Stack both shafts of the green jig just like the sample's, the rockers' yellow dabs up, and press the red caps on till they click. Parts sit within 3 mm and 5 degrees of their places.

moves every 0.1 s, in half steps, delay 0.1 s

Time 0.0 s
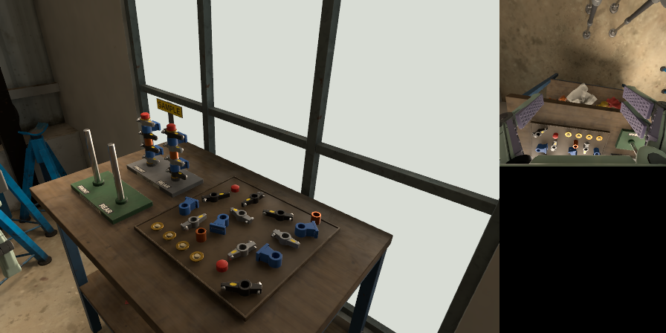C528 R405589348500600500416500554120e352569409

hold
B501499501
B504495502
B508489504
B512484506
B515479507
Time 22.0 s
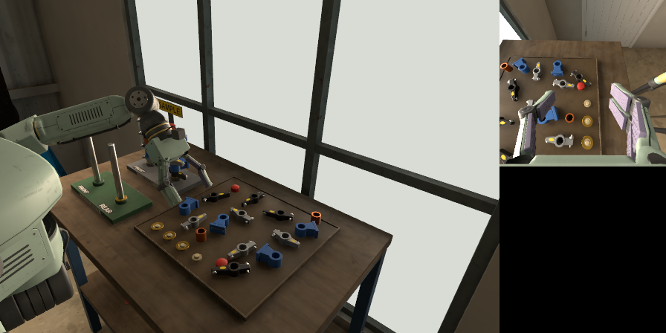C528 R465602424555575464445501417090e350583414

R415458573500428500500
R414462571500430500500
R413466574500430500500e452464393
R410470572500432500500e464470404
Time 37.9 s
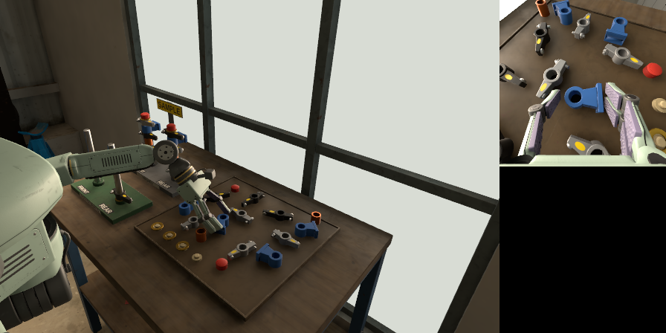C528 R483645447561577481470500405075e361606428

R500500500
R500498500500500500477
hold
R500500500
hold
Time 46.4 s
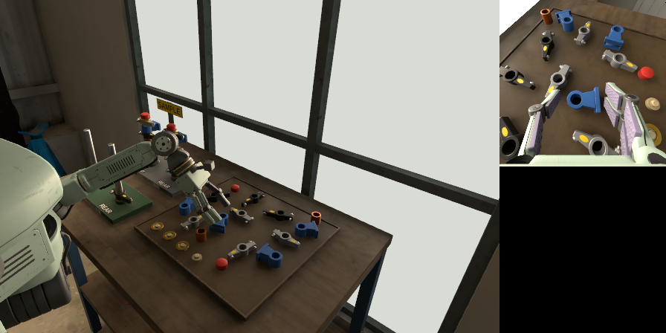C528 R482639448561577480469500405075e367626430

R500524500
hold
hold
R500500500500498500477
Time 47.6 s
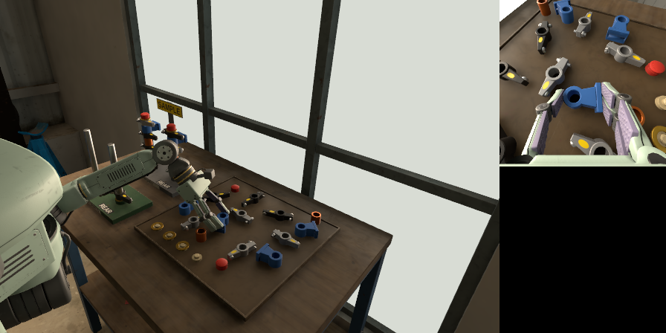C528 R482645448561576480469500405061e366630428

hold
R500494500
R500482500
R496458502
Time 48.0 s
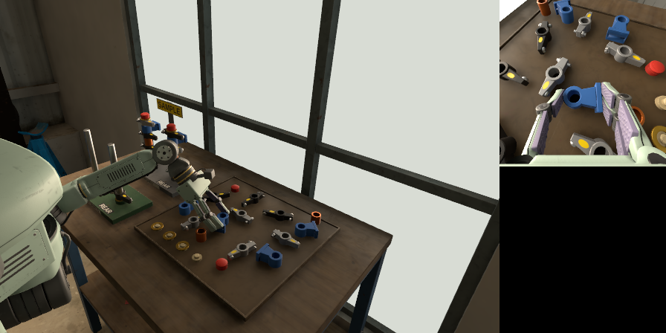C528 R482644448561577480470500405061e366629429

R493436507500498500500
R480414515500484500500e492458503
R469402522500466500500e473448491
R459410525500446500500
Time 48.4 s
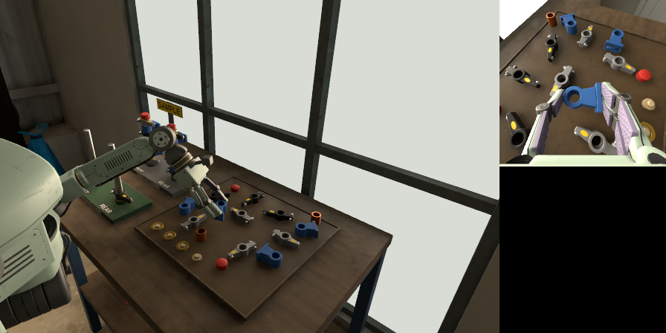C528 R480632450562577483474500403061e366623430

R457426526500434500500
R455438526500430498500
R453442526500428498500
R447444527500428500500
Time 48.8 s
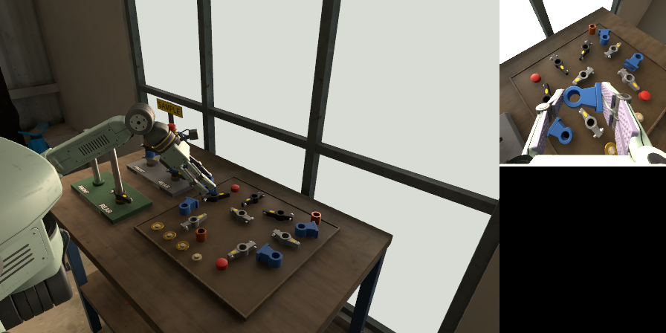C528 R471615456563577512518500402061e356609424

R447448525500430500500
R445450525500430500500
R441452524500428500500
R437454524500428500500
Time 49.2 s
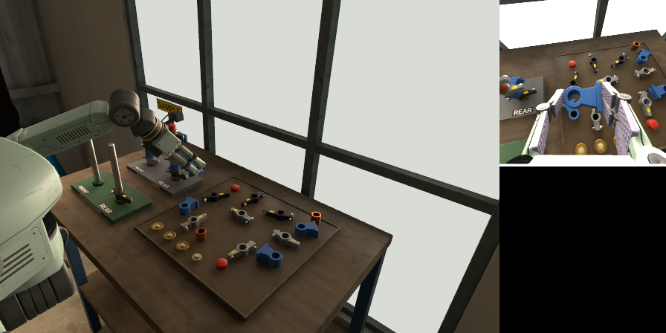C528 R458603462545577546571500429061e348587414

R435458524500428500500
R434460522500428500500e518442486
R432462521500426500500e526456499
R432466521500428500500e528450494
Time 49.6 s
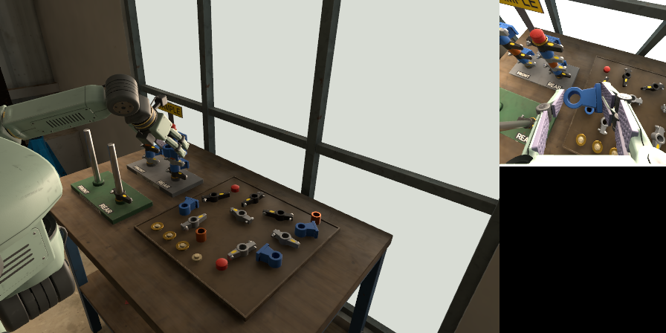C528 R446595466520576561595500469061e350575409

R428468519500428502500e529438486
R425472516500428502500e529444488
R423478516500428500500e529472506
R421484514500428500500e528482513
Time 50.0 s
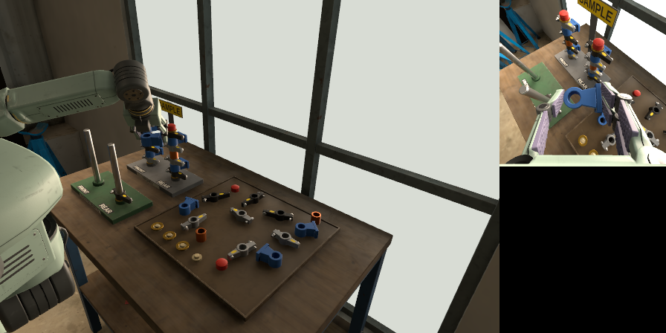C528 R429587471482576562596500528061e357563408

R421490512498430500500
R414496509500438500500e508490499
R414502507500452502500e492508497
R432508507498472502500
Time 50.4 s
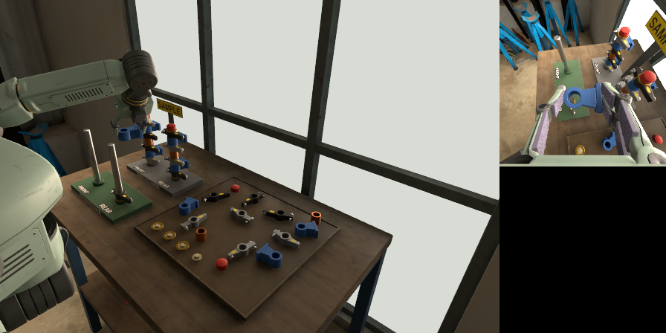C528 R411586473456577547573499569061e358562408

R464504505
R486502500500498500500
hold
hold
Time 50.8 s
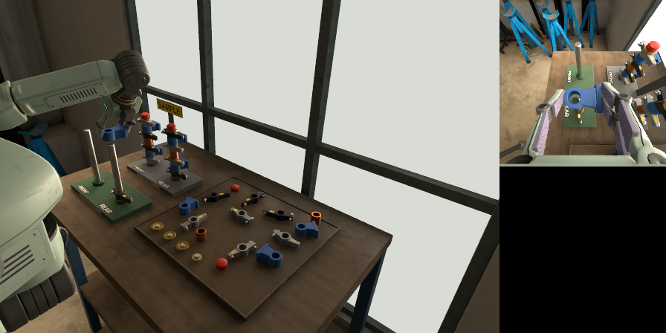C528 R404586474452576543567500575061e356563407

hold
hold
R500506502493500493500
R500514502488500487500
R498520502
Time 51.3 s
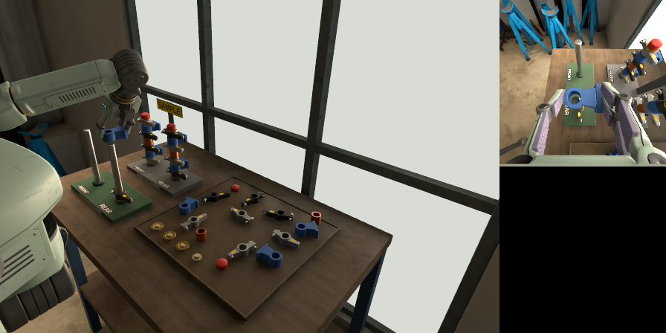C528 R404588474456581539566500575061e356564408

R500522500
R500522498
R500522500
R500526500
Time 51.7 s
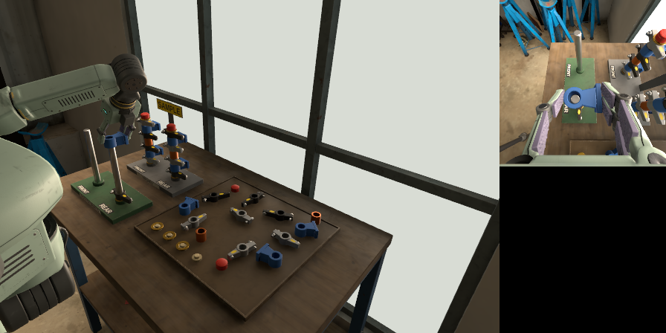C528 R404592474456581539567500575061e355566408

R500530500
R500540500
R500550500
R500558500504500503500
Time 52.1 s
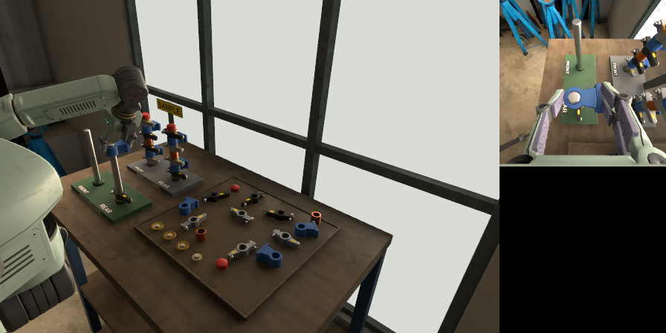C528 R404601474456581539567500575061e353570409

R502562500507500505500
R500564500505502505500
R500564500502502504500
R500566500502500504500
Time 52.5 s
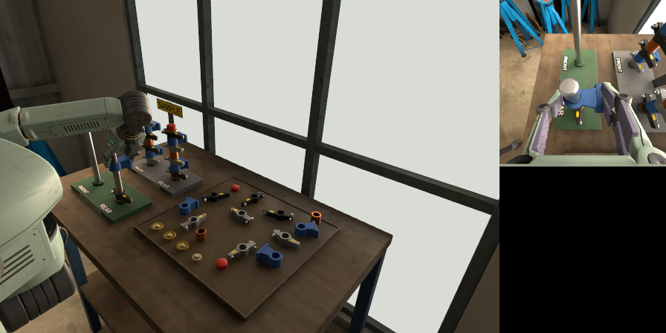C528 R404615474454578542567500574061e351574410

R500566500
R500562500
R500560500e497516506
R500546500e500500500
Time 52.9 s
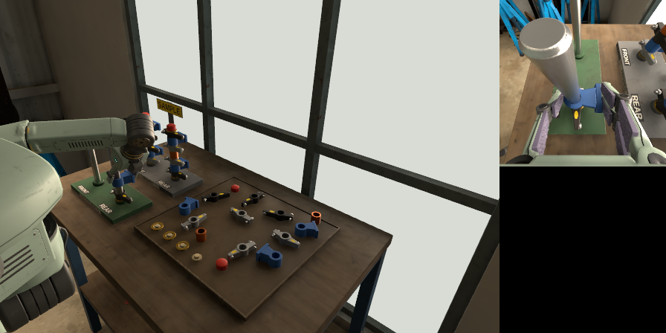C528 R404627474453577542567500574061e350578412

R500528500e504488498
R500514500e502490498
R500506500500500500514
hold
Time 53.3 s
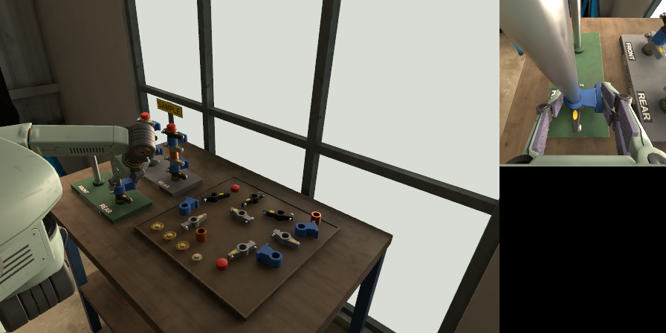C528 R404632474453577542567500574062e351577412

hold
R500500500
hold
hold
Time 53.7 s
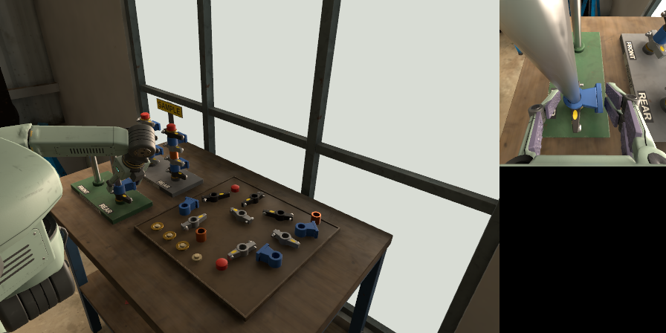C528 R404632474453577542567500574075e351578412

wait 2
R502492498
R505484495
R516470484
R534462467
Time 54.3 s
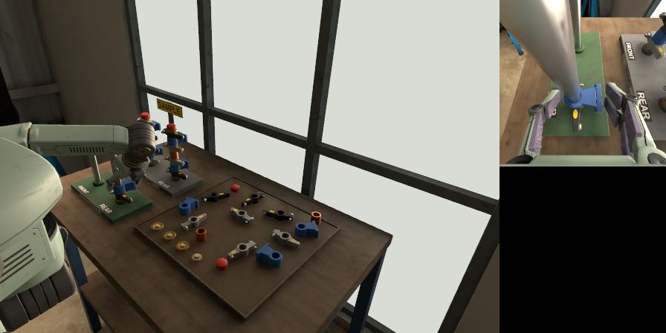C528 R405630473453577542567500574075e351576412

R557464444502502500500
R579474425504502498472
R594490414505504495500
R600506411505506495500
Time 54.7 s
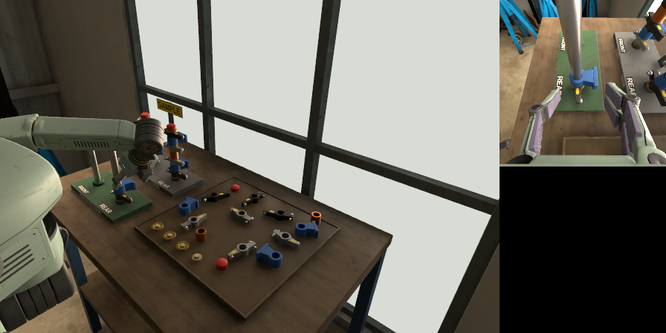C528 R419623460455577545568497573074e359571416

R602522411505508495500
R598534413505506495500
R587538422505504495500
R571536437503504496500
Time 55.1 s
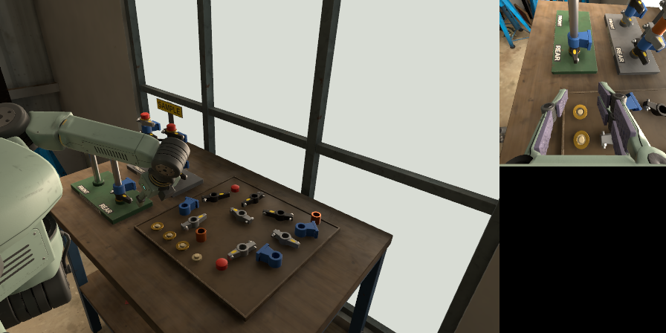C528 R439628441460576551572491569047e379567426

R547528456
R525518473e536508516
R511508489e515508508
R504502498e502506504
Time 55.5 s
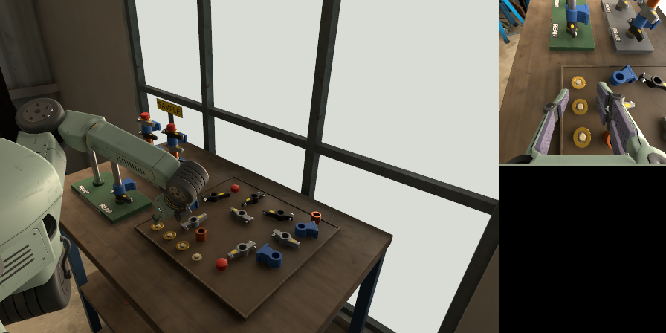C528 R448633433461576553572489568047e388568429

hold
hold
hold
R500522500
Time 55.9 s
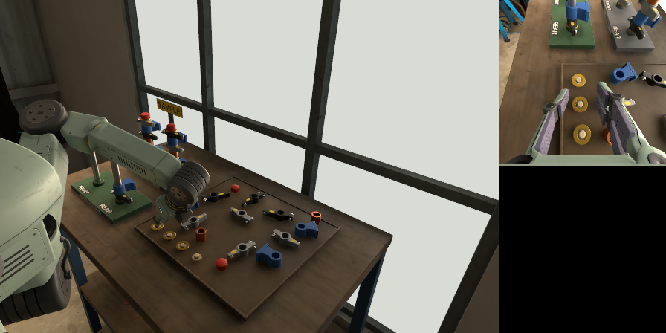C528 R448633433462576552572490568047e388568429

R500544500
R502550500
R502542498
R500534498500502500500
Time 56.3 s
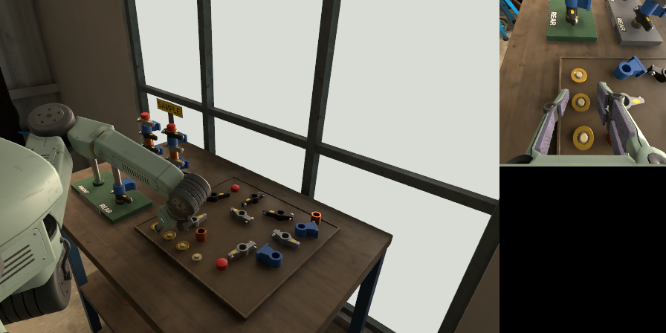C528 R448643433461576552572490568047e391572432

R500524500
R500512500
hold
hold
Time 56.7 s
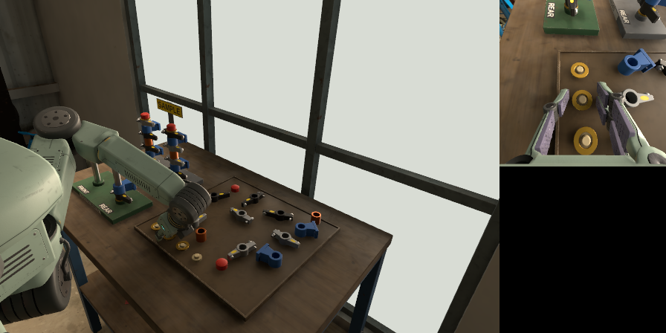C528 R448646432462576553573490568047e392573433

R500500500500500500484
hold
hold
hold
hold
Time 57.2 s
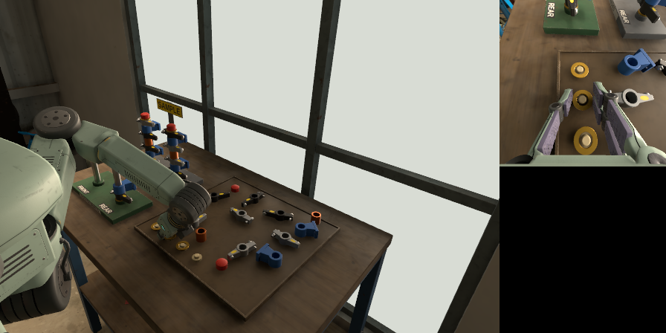C528 R448646432462576553573490568034e392573433

hold
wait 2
R500494500
R498482500
R496462501
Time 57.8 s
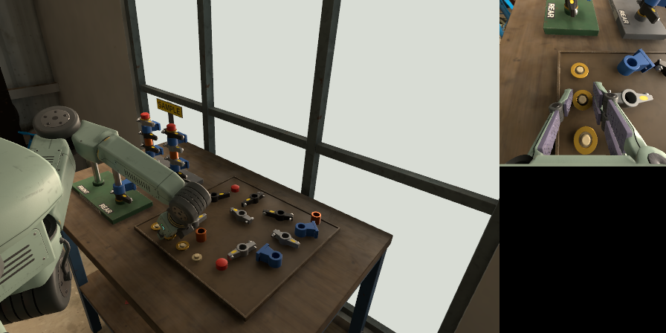C528 R448644432462576553573490568034e391572432

R490442503
R477422511e450474472
R460406521e428474461
R446398533500506500500e407482449
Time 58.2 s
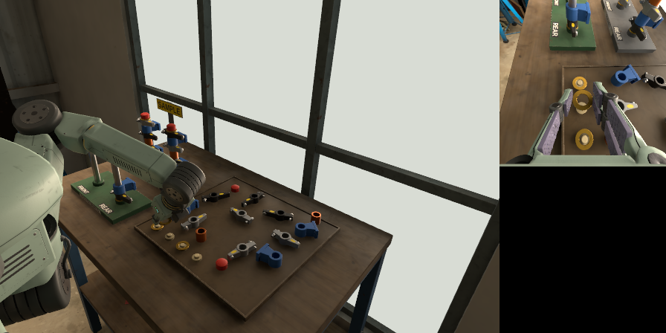C528 R444628435463576553573489567034e381567426

R435398543500516500500e394498441
R426404552500524500500e382508426
R422412556500530502500e384508412
R419416563502534502500e390526413
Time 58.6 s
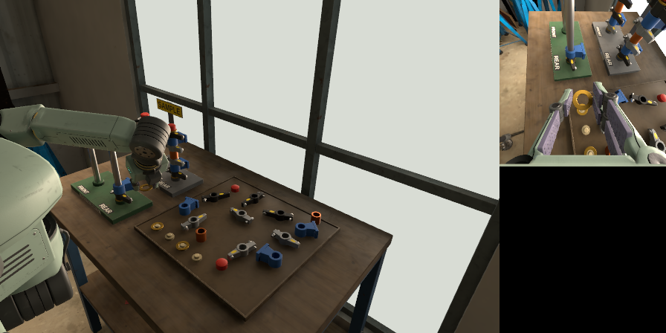C528 R429608445472577557583490555034e356568411

R414422567502536500500e400536412
R410434572502536500500e417540416
R411440576502536502500e431550432
R409448580502536502500e448562456
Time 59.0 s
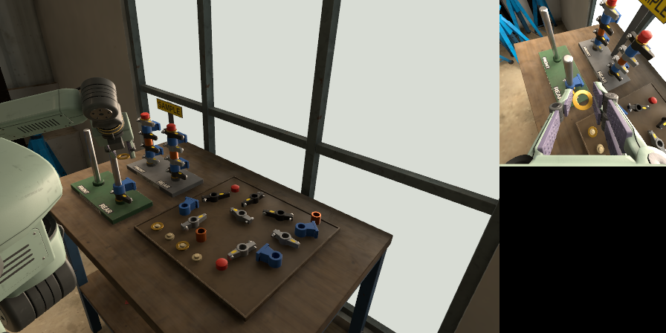C528 R410592460488577563595489531034e338577394

R408460582502534500500
R404470587502534500500
R406480588504534501500
R407496592504528501500
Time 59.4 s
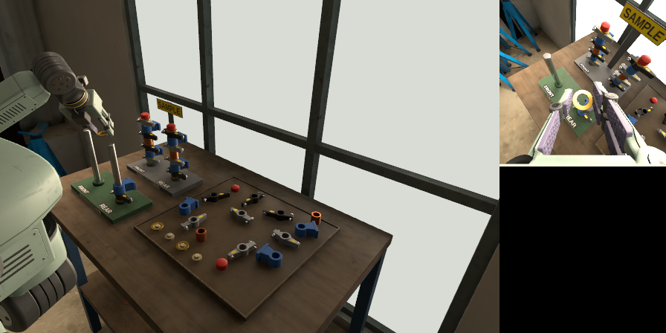C528 R391585479505576564599489506034e331589391

R411508590502520502500
R423516578502510500500
R437520562
R459516541502500502500
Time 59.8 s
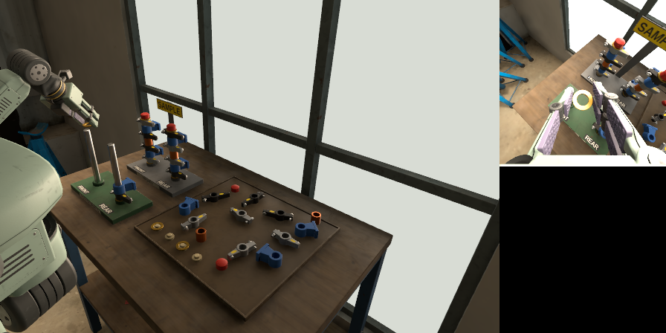C528 R373588495511576564599489496034e331596393

R480510521500500502500
R493506509
hold
hold
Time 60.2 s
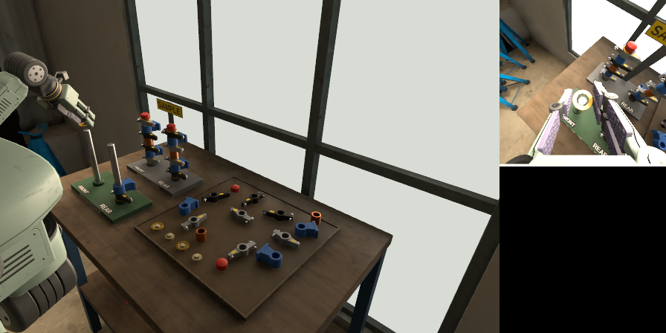C528 R370589498510576564599489496034e331596394

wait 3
R500506500
R502512500
R500518500
R500522500
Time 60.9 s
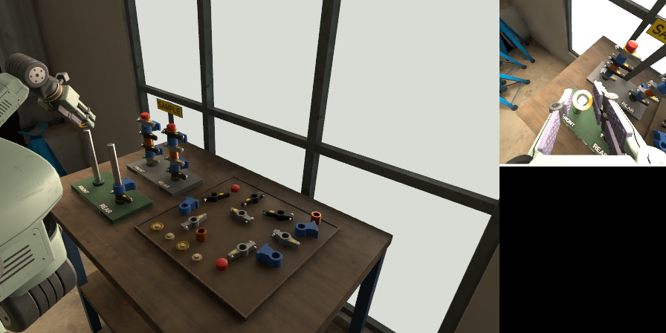C528 R371591498510576564599489496034e331597393

R500522500
R502522500
R502526500
R500530500
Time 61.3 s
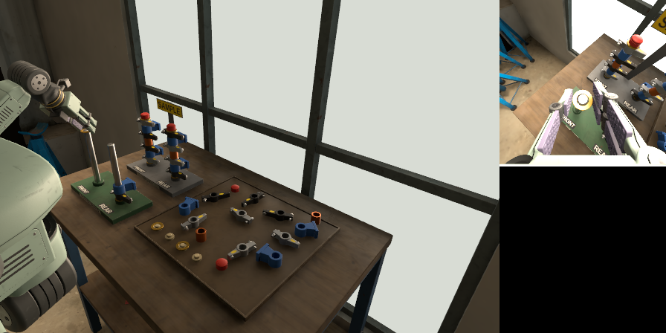C528 R371596498510576564599490497034e330601392

R500532500
R500534500
R500532500
R500526500
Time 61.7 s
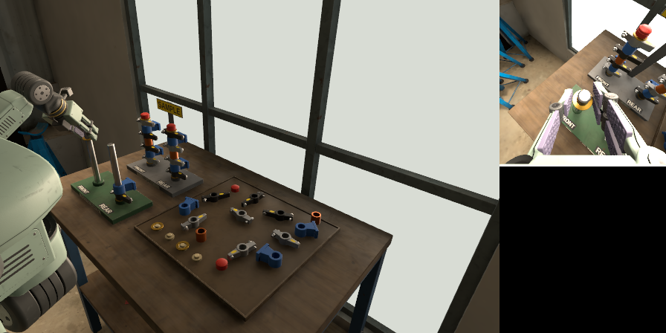C528 R371603498510576564599489496034e329605391

R500516500
hold
hold
hold
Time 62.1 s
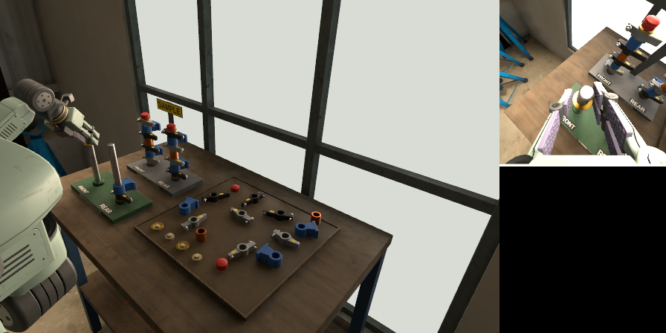C528 R371605498510576564599489496034e329606391

R500510500e500516502
R500520500e498522496
R500536500
R500544500
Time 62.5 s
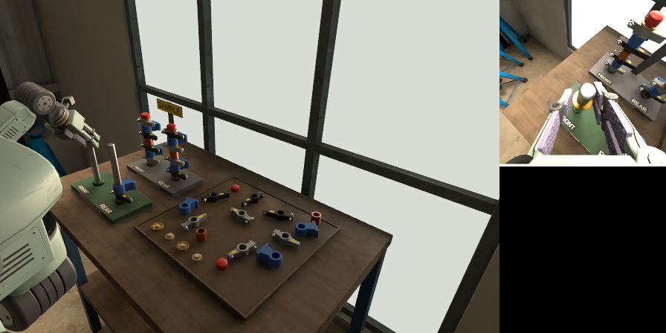C528 R371608498510576564599489496034e329609391

R500550500
R500550500
R500550500
R500550500
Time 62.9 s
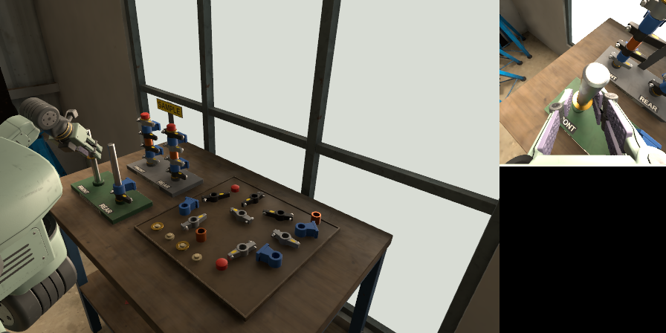C528 R371620498510576564599489496034e328617388

R500550498
R500550500
R500548500
R500550500
